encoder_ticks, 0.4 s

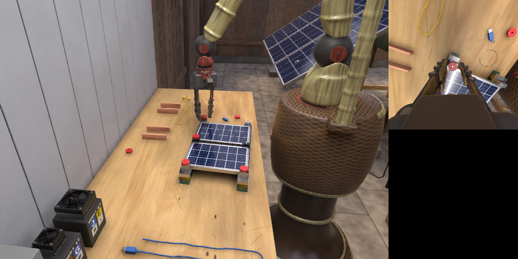R joints -14 7 40 104 -1 29 69, 479 108 86, 0 0 -100, -82 -58 0, 35. Torso joints 187. Base. Camera 136 1117 584, 32 -82 -47, -93 -36 -1
1894,2125,2502,3231,2042,2378,2831,35,187,0,0,2048

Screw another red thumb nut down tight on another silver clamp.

1895,2126,2501,3231,2045,2377,2200,35,187,0,0,2048
